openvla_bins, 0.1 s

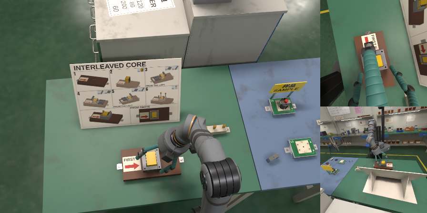R -30 200 1260, -46 45 77, -56 -82 14, 111. Base. Camera 2088, 5 -45 -89

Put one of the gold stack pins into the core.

128 127 126 128 128 128 222 128 128 128
